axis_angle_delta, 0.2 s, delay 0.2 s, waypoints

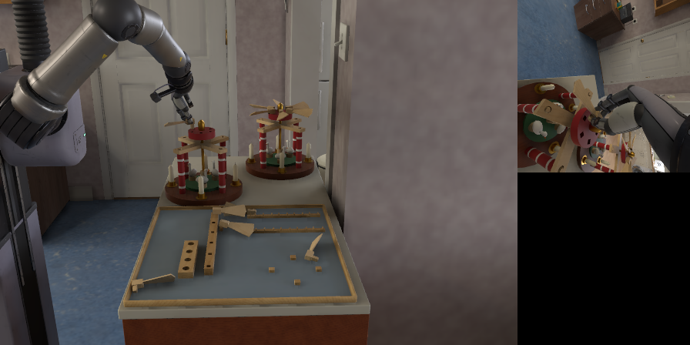R 359 211 224, 34 13 -93, -39 92 -1, 7, tips 12 29 105, 20 48 106, 5 49 105, -8 36 47. Base. Camera 512 -1209 598, 3 94 -35, 100 -3 -1

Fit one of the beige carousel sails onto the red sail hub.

position: 0.0 -0.3 -0.7; rotation: -0.35 0.09 0.93 2.7; gripper: 0.0; thumb: 0.4 2.0 -0.8; index: -0.1 -1.1 -0.4; middle: 0.0 -0.8 -0.4; ring: 0.0 -0.1 0.1
base: 0.0 0.0 0.0
